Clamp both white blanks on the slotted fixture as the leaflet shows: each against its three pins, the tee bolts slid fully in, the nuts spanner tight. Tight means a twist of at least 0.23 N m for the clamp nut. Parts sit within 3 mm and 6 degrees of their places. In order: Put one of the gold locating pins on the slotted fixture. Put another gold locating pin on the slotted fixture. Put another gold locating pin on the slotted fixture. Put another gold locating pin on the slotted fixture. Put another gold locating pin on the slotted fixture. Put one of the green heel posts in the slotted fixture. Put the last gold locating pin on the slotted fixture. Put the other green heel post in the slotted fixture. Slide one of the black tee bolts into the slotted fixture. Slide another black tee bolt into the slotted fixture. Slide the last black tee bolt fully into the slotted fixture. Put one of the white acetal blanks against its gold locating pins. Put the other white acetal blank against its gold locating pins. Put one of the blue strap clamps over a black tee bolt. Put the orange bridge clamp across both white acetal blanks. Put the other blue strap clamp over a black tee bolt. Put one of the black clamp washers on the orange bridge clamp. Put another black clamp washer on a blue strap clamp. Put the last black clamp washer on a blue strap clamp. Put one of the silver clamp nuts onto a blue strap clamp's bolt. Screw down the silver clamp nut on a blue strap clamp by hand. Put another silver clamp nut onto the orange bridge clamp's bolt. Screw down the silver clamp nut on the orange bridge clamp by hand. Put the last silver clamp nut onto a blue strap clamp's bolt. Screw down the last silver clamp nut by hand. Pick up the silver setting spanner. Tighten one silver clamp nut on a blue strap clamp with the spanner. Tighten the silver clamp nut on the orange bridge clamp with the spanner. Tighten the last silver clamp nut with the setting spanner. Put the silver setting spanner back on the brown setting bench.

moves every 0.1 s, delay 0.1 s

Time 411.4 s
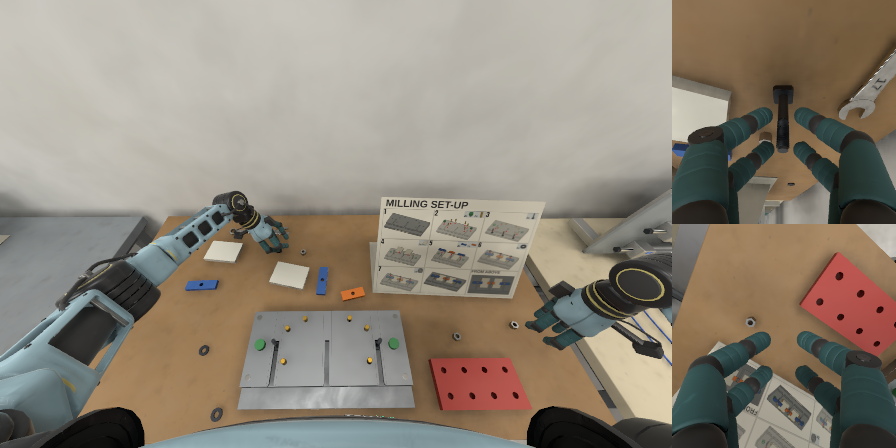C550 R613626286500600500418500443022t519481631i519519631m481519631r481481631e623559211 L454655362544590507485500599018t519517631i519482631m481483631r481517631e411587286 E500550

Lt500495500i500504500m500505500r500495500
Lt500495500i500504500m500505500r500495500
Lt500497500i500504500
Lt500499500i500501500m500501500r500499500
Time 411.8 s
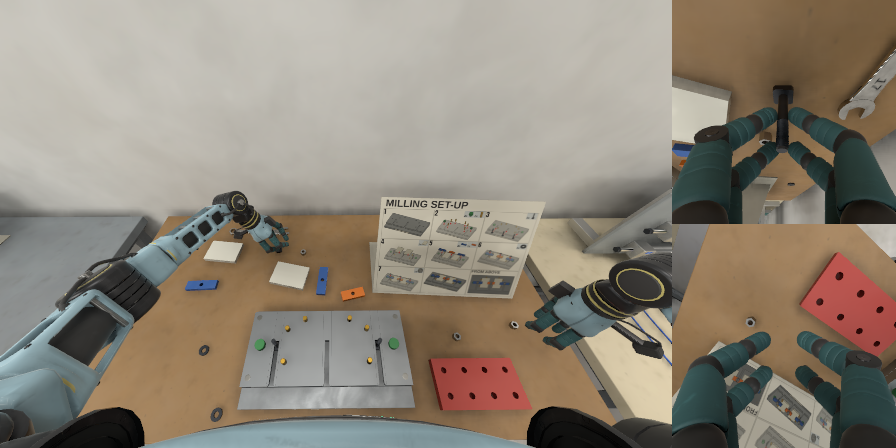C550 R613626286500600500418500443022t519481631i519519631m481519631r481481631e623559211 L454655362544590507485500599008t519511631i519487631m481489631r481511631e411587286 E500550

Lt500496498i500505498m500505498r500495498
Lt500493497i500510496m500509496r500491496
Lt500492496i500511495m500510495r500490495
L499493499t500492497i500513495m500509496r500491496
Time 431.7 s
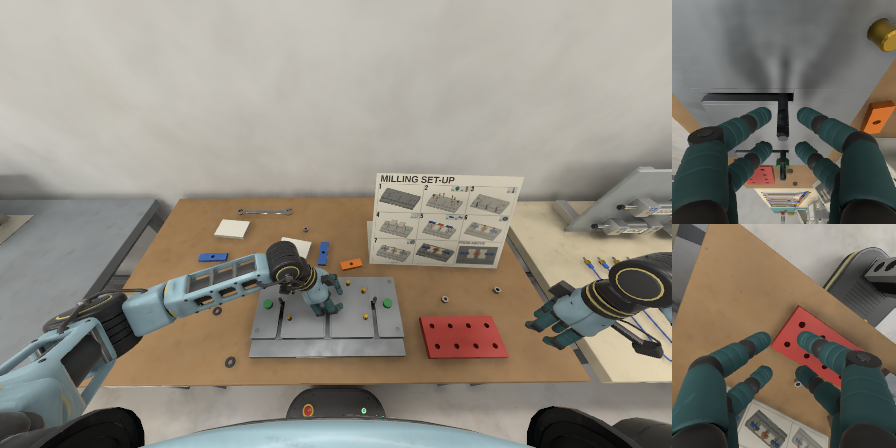C550 R613626286500600500418500443022t519481631i519519631m481519631r481481631e623559211 L499647310544590500500500600022t519519631i519481631m481481631r481519631e406594276 E500550

L499463499
L499467499
L499474499
L499482499
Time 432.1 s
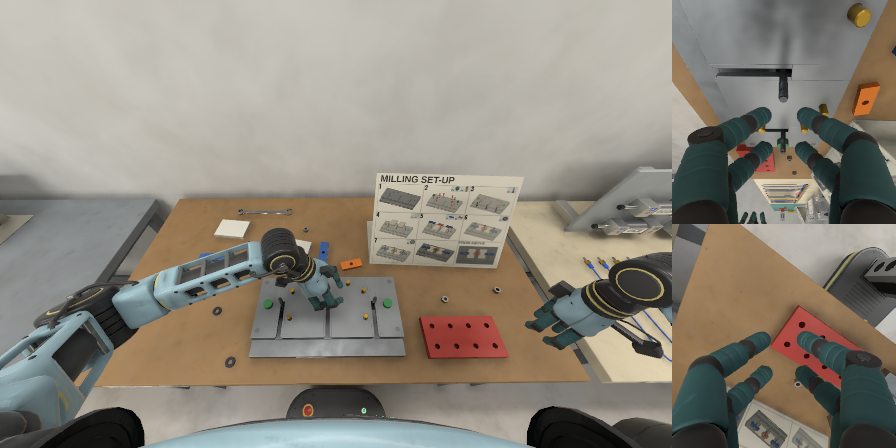C550 R613626286500600500418500443022t519481631i519519631m481519631r481481631e623559211 L499637309544590501500500600022t519519631i519481631m481481631r481519631e405591278 E500550

hold
hold
hold
hold
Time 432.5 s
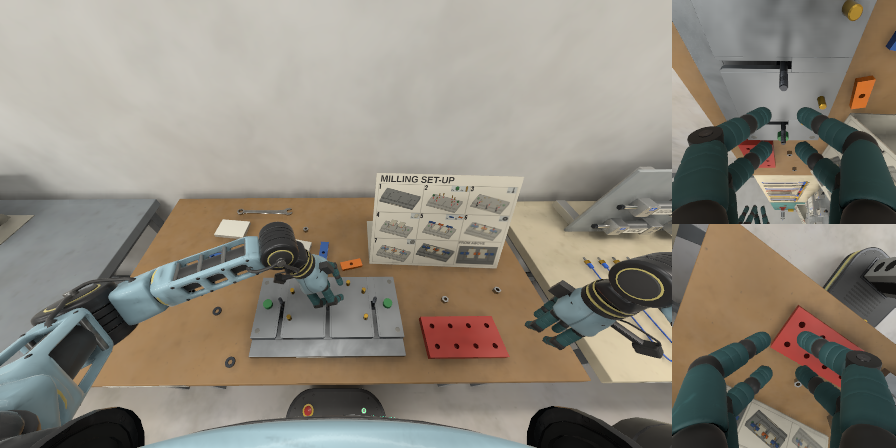C550 R613626286500600500418500443022t519481631i519519631m481519631r481481631e623559211 L499633309544590500500500600022t519519631i519481631m481481631r481519631e404590279 E500550

hold
B504501500
B514503500
B528506500
B540509500
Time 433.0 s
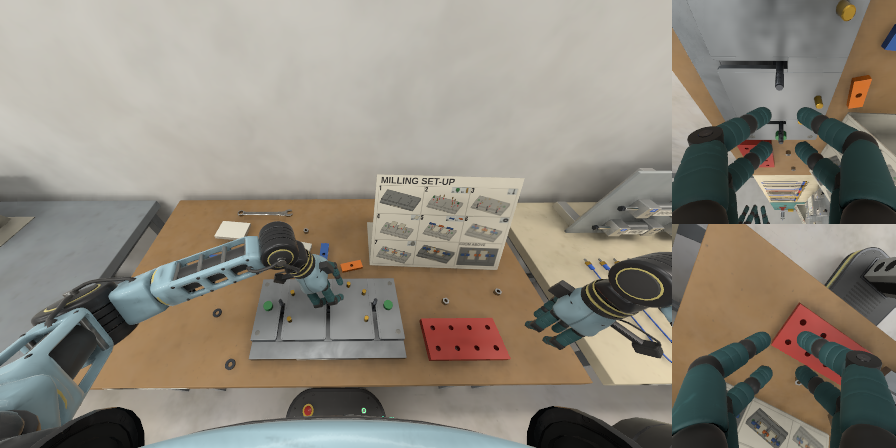C549 R613626287500600500418500443022t519481631i519519631m481519631r481481631e623560212 L499632310544590501500499600022t519519631i519481631m481481631r481519631e404590280 E500550

B545510500
B542510500
B533507500
B519504500
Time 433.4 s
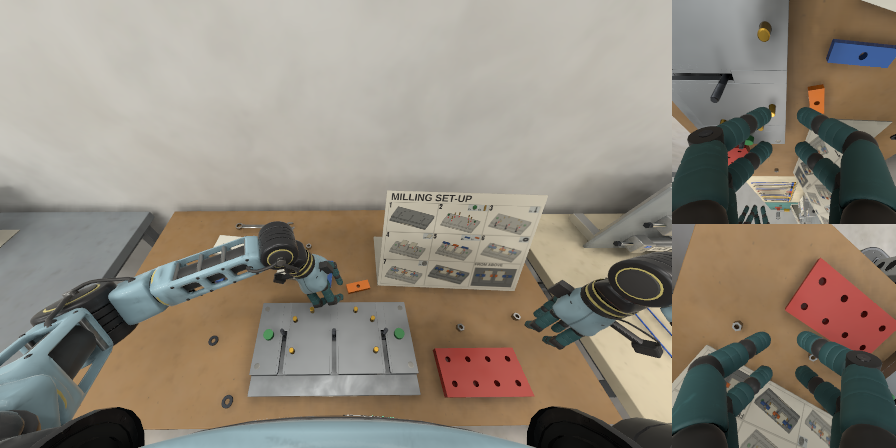C550 R613626286500600499418500443022t519481631i519519631m481519631r481481631e624559207 L499633309544590500500500600022t519519631i519481631m481481631r481519631e405590274 E500550

L501497492
hold
hold
hold
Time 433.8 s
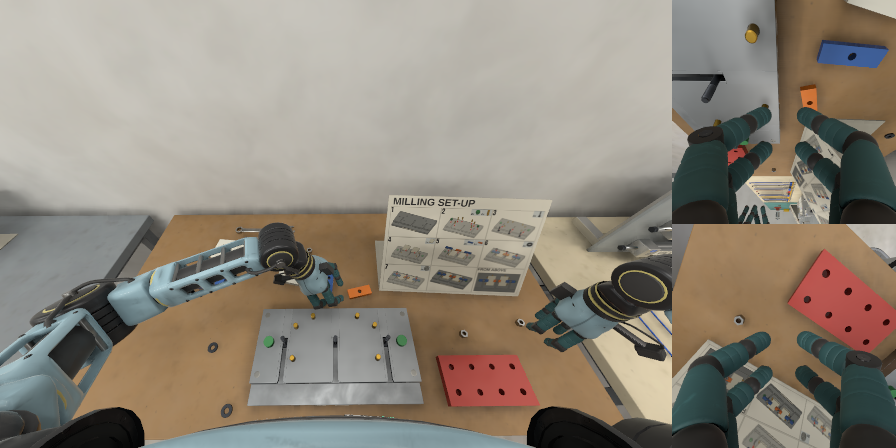C550 R613626285500600500418500443022t519481631i519519631m481519631r481481631e623559210 L499633309544590501500500600022t519519631i519481631m481481631r481519631e404590278 E500550

hold
hold
hold
hold
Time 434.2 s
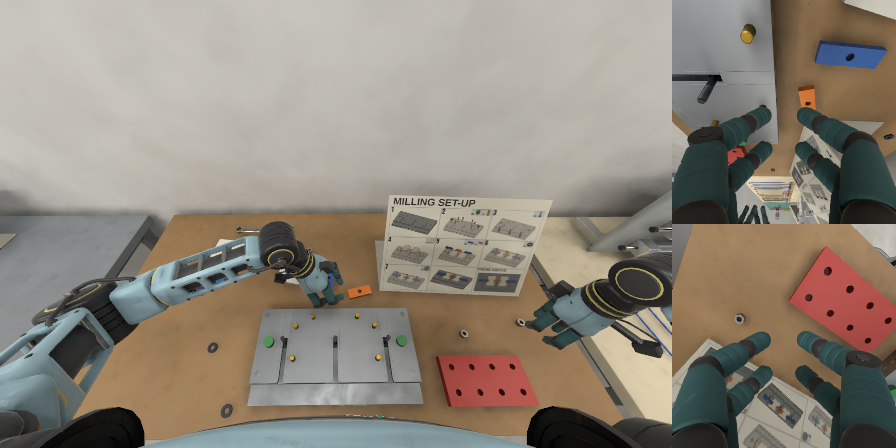C550 R613626286500600499418500443022t519481631i519519631m481519631r481481631e623559211 L499633309544590500500500600022t519519631i519481631m481481631r481519631e405590278 E500550

hold
hold
hold
L492500504500500501500t500507500i500493500m500493500r500507500
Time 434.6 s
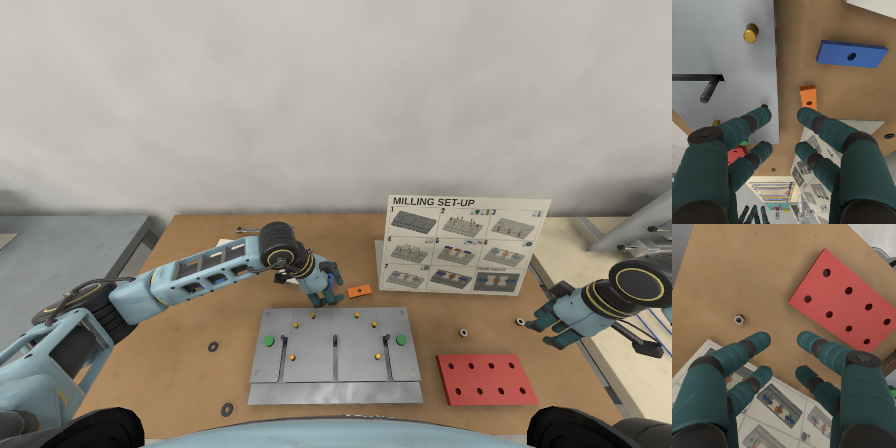C550 R613626286500600500418500443022t519481631i519519631m481519631r481481631e623559212 L499633310544590500500500600022t519519631i519481631m481481631r481519631e405590279 E500550

L484499508500501502500t500519500i500481500m500481500r500519500
L472499514501501503500t500529500i500471500m500471500r500529500
L461499520501501505500t500526500i500473500m500473500r500527500
L449500527501502507500t500516499i500482499
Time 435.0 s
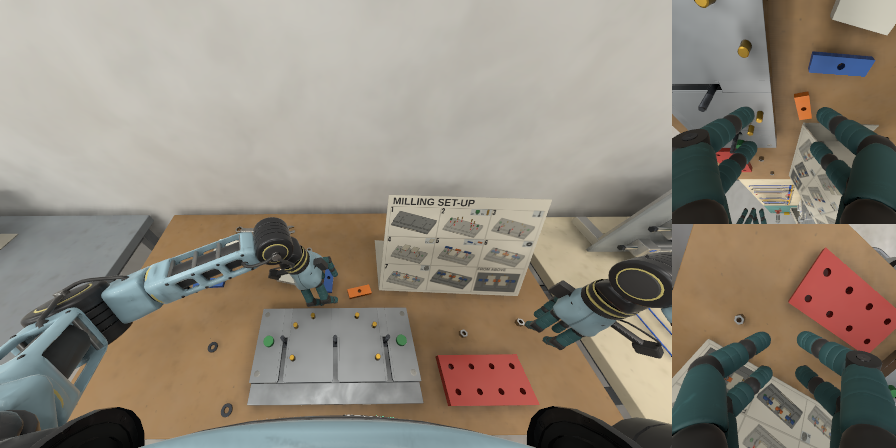C550 R613626286500600500418500443022t519481631i519519631m481519631r481481631e623559211 L494633312542591500500499600065t519542632i519461632m481461632r481539632e403589278 E500550

L439500534501502508500r500509499
L430499539501502509500
L425499542501502510500
L422499543501503511500
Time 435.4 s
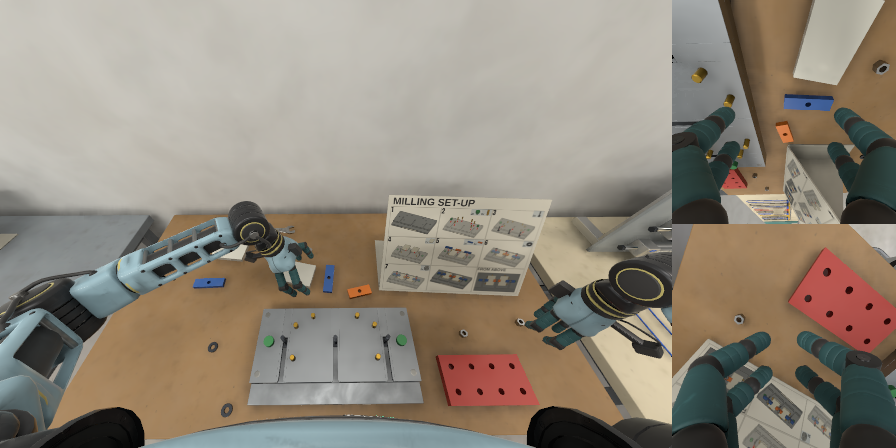C550 R613626286500600500418500443022t519481631i519519631m481519631r481481631e623559211 L475633323535594500503499600088t519552631i519448631m481448631r481552631e396583276 E500550

L421499544501503511500
L421499544501503511500
L420500544501503511500
L421502544501503511500
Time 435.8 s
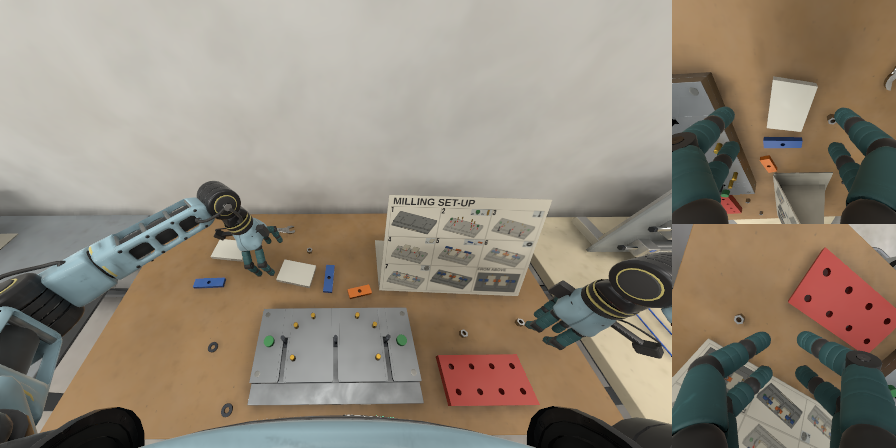C550 R613626286500600500418500443022t519481631i519519631m481519631r481481631e623559211 L451633337524597500506498600088t519553631i519448631m481448631r481552631e392578275 E500550

L421506544501503511500
L423513543501503512500
L426522541501502512500
L436533535501502511500
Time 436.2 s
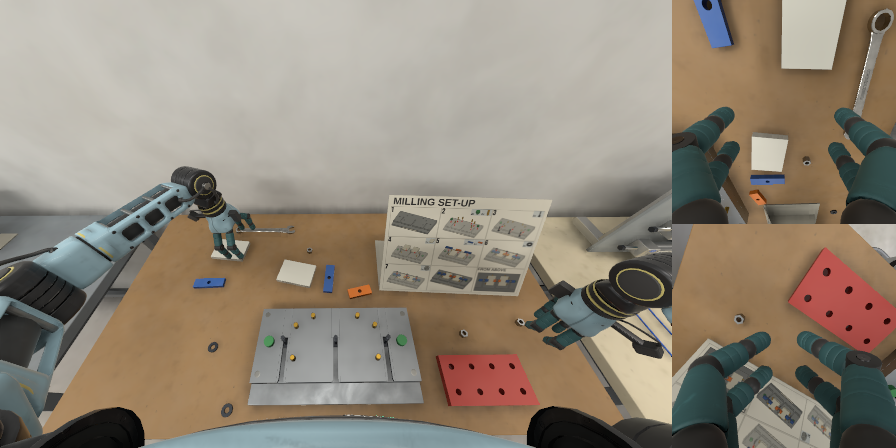C550 R613626286500600500418500443022t519481631i519519631m481519631r481481631e623559211 L427635351514599499510499599088t519553631i519448631m481448631r481552631e393575279 E500550

L449540528501502510500
L465544519501502509500
L479542511501502508500
L490534504
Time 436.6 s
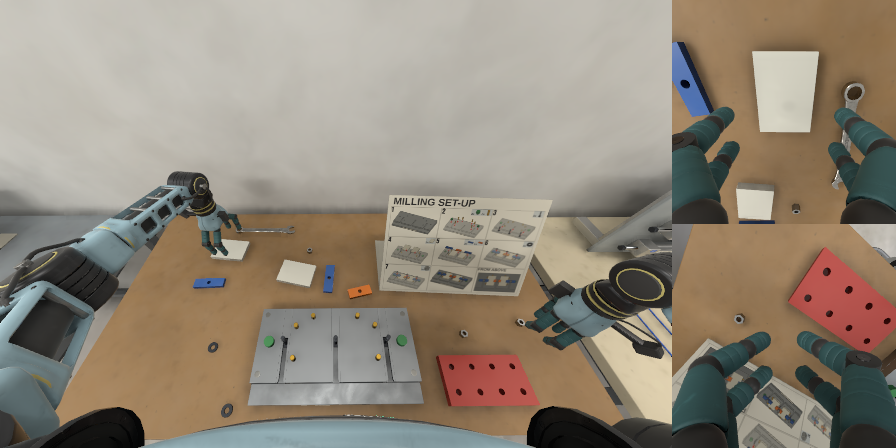C550 R613626286500600500418500443022t519481631i519519631m481519631r481481631e623559211 L411647360505600499512500599088t519553631i519448631m481448631r481552631e401576285 E500550

L496524501
L499514500
hold
L500502499501500501500
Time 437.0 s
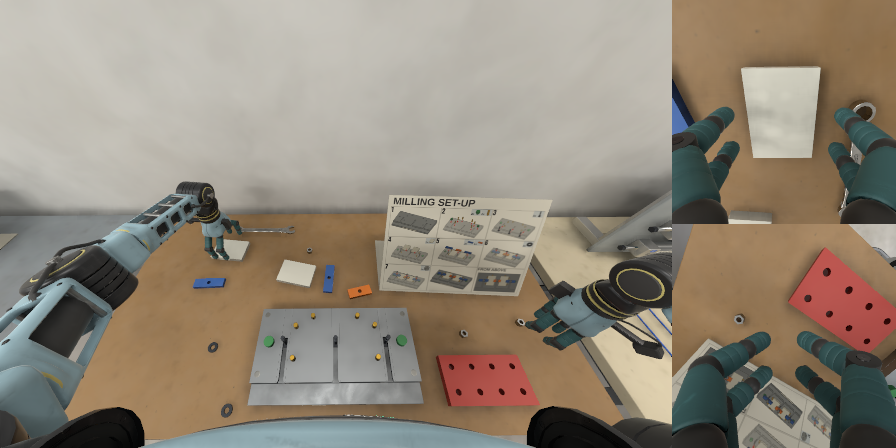C550 R613626286500600500418500443022t519481631i519519631m481519631r481481631e623559211 L409655361501600499513500599088t519553631i519448631m481448631r481552631e406578288 E500550

hold
hold
hold
L499507498500499500500
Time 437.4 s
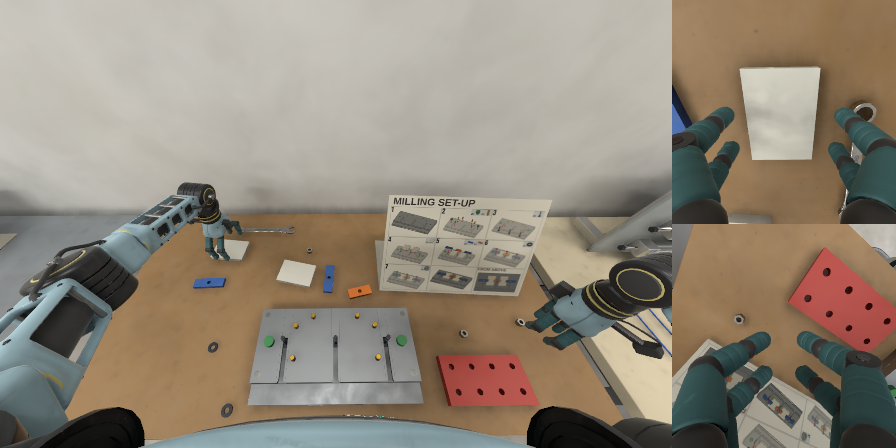C550 R613626286500600500418500443022t519481631i519519631m481519631r481481631e623559211 L409655361500600500513500599088t519553631i519448631m481448631r481552631e406579287 E500550

L498514497
L498519497500498500500
L499519497
L499514498
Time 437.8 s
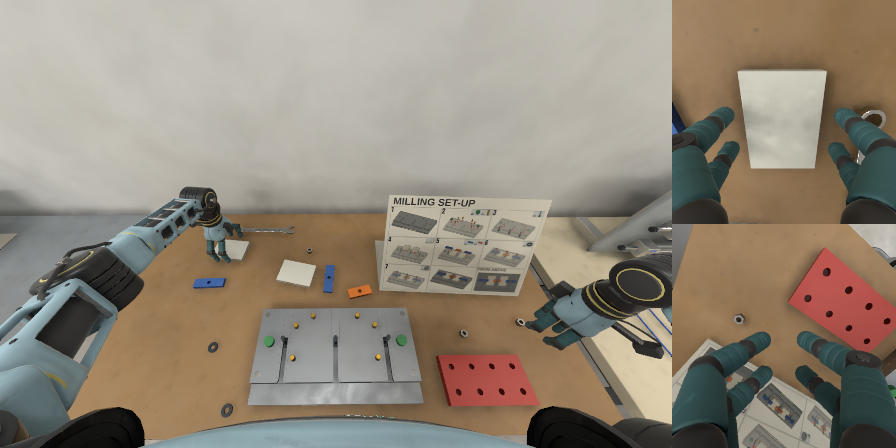C550 R613626286500600500418500443022t519481631i519519631m481519631r481481631e623559211 L409659361500600500512500599088t519553631i519448631m481448631r481552631e407580288 E500550

hold
hold
hold
hold
Lt500494500i500506500m500505500r500494500
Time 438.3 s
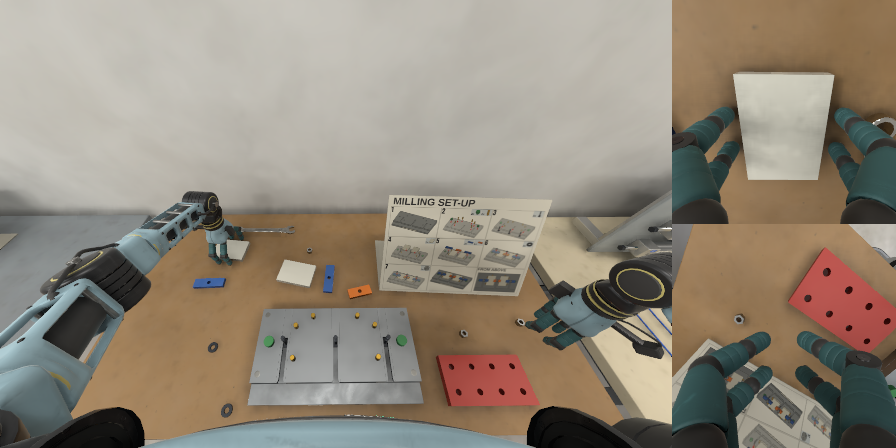C550 R613626286500600500418500443022t519481631i519519631m481519631r481481631e623559211 L409662361500600500511500599088t519553631i519448631m481448631r481552631e409581288 E500550

Lt500488500i500512500m500511500r500488500
Lt500488500i500512500m500511500r500488500
Lt500495500i500505500m500510500r500495500
Lt500499500m500501500
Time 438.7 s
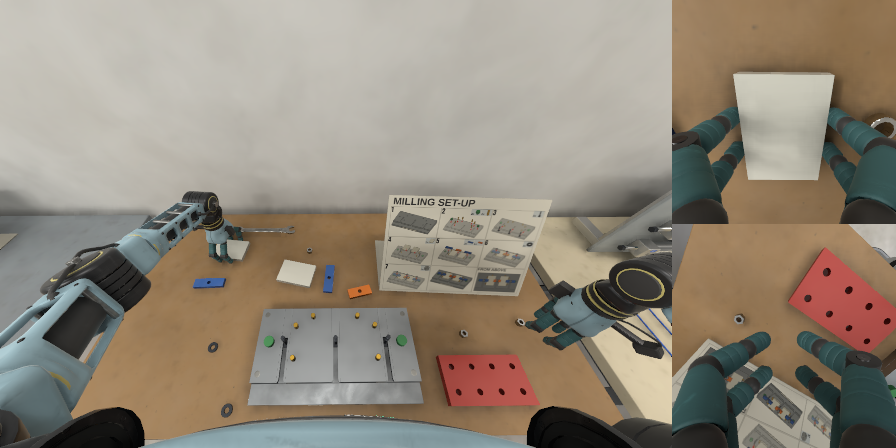C550 R613626286500600500418500443022t519481631i519519631m481519631r481481631e623559211 L409662361500600500511500599071t519543631i519456631m481456631r481543631e409581288 E500550

Lt500495500i500508500m500506500r500493500
Lt500490500i500514500m500512500r500486500
Lt500488499i500518499m500516499r500483499
hold
L500495498
L500489498500501500500t500490500
L501479497500504500500
L503469496500509500500
L509461490500513500500
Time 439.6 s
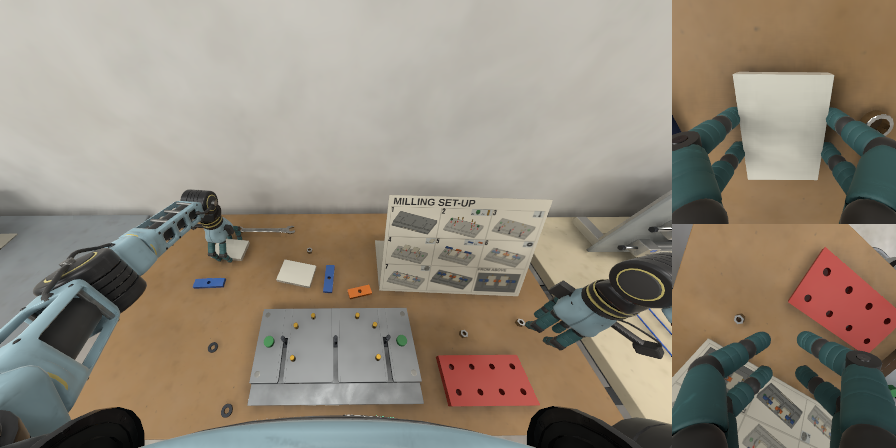C550 R613626286500600500418500443022t519481631i519519631m481519631r481481631e623559211 L409660360500600500512500599070t519542631i519456631m481456631r481542631e407580287 E500550

L516456483500517500500
L526456472500520500500
L535460463500523500500
L543467455499525499500
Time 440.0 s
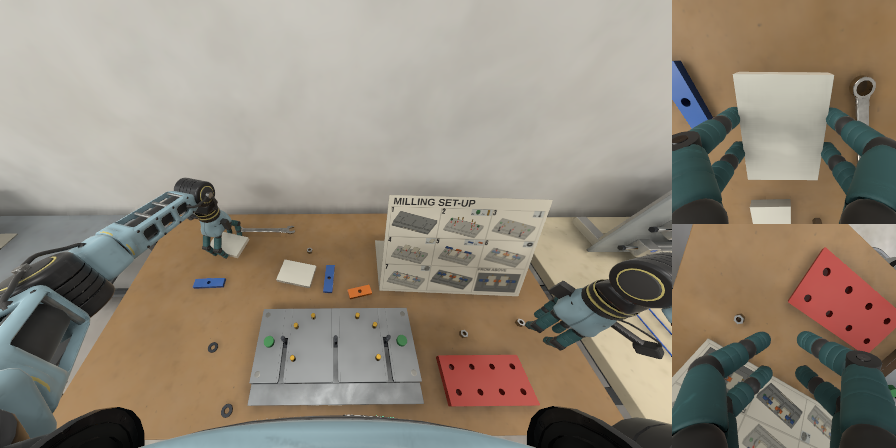C550 R613626286500600500418500443022t519481631i519519631m481519631r481481631e623559211 L413648357500600501528499596070t519542631i519456631m481456631r481542631e398576282 E500550

L548475451499525499500
L552482448499526499500
L553488447499526499500
L554492447499526499500
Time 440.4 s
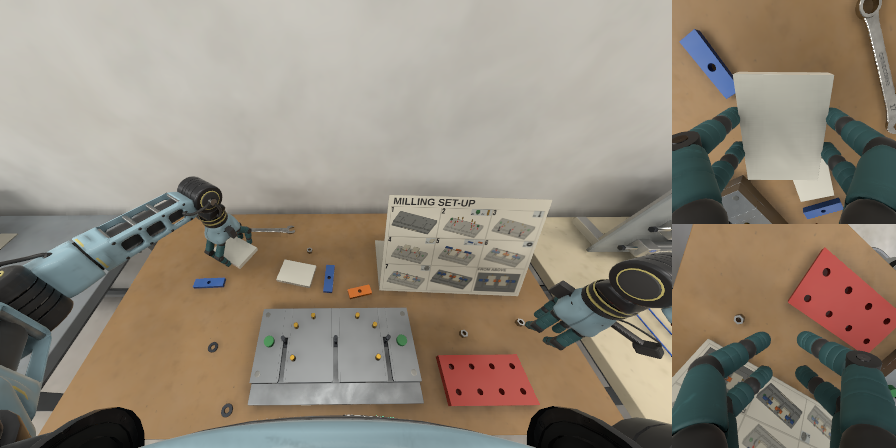C550 R613626286500600500418500443022t519481631i519519631m481519631r481481631e623559211 L427639343499600501552499585070t519542631i519456631m481456631r481542631e390574276 E500550

L554496446498526500500
L554498446499526500500
L554499446499526499500
L554500446499526499500
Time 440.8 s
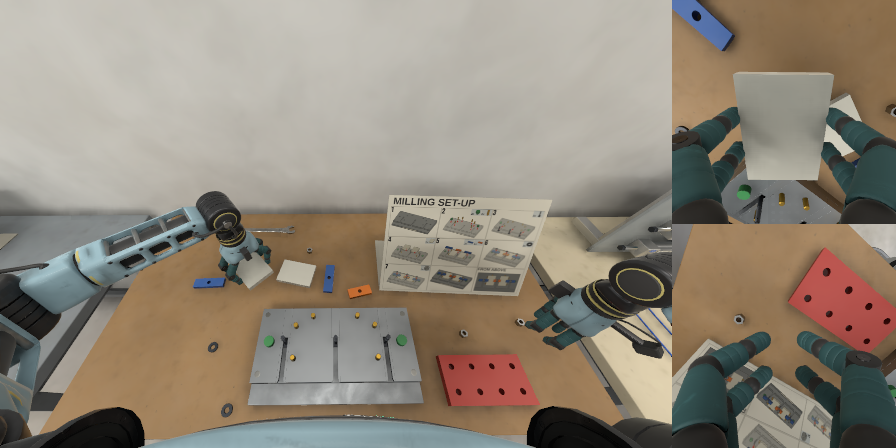C550 R613626286500600500418500443022t519481631i519519631m481519631r481481631e623559211 L443637327499600501573500568070t519542631i519456631m481456631r481542631e389574273 E500550

L554499446499526499500
L554499446499526500500
L554499447499525500500
L554500447499525500500
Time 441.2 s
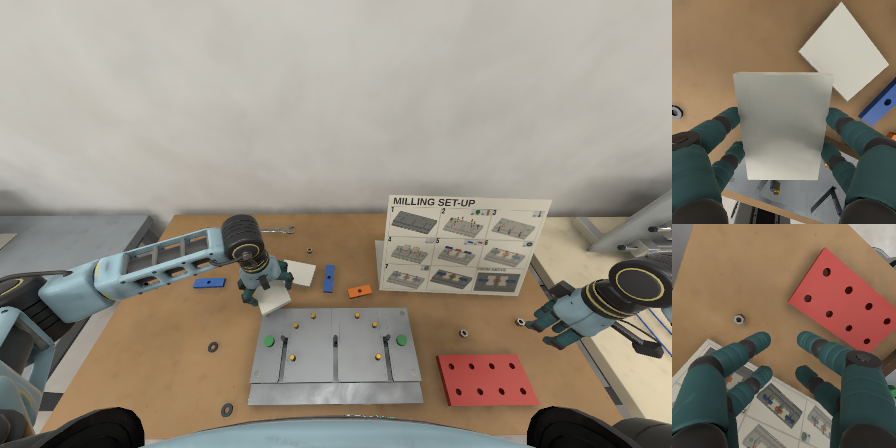C550 R613626286500600500418500443022t519481631i519519631m481519631r481481631e623559211 L460637311500600501589500545070t519542631i519456631m481456631r481542631e392578275 E500550

L553501448499525499500
L548505451499524499500
L542510456499522499500
L532517466500518499500
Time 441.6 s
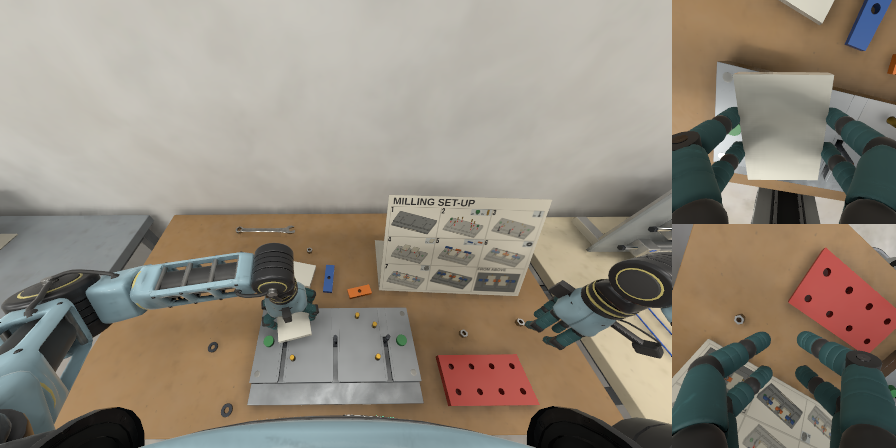C550 R613626286500600500418500443022t519481631i519519631m481519631r481481631e623559211 L476637295500600501598500520070t519542631i519456631m481456631r481542631e401584281 E500550

L523522475500515500500
L512524486500510500500
L505522492
L501514497
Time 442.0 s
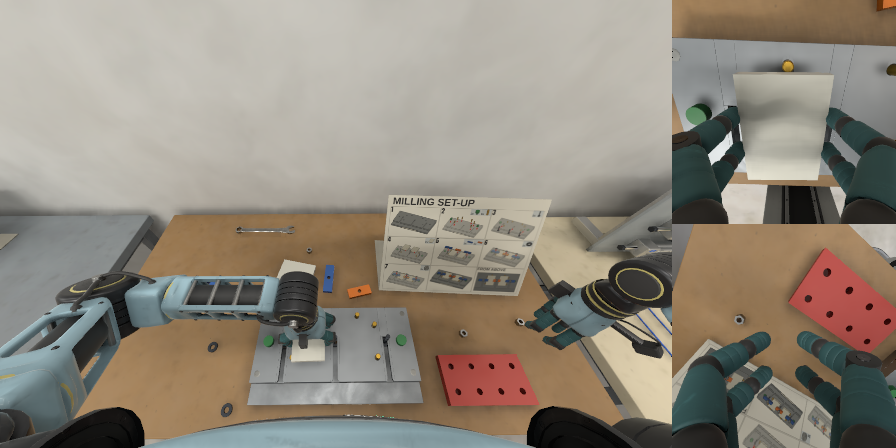C550 R613626286500600500418500443022t519481631i519519631m481519631r481481631e623559211 L485644286499600500600501502070t519542631i519456631m481456631r481542631e409589283 E500550

hold
hold
L499500499
hold
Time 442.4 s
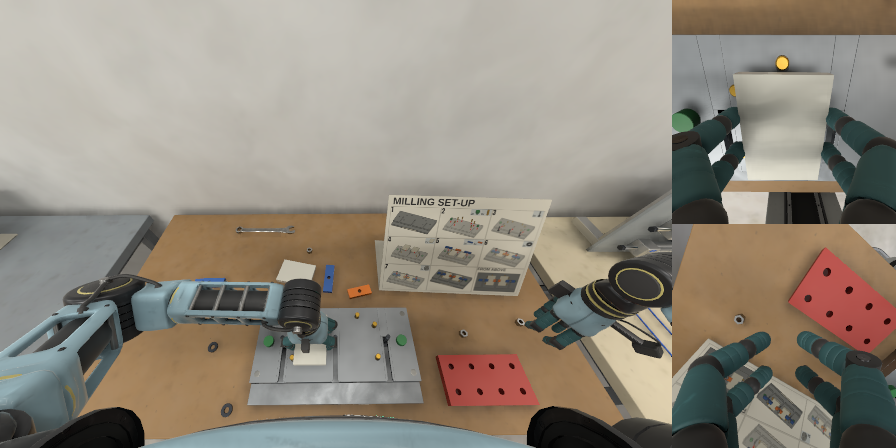C550 R613626286500600500418500443022t519481631i519519631m481519631r481481631e623559211 L486647285500600500600500500070t519542631i519456631m481456631r481542631e410590282 E500550

hold
L499501498
L500502498
L500504498500499499500
L500506498
L499510498
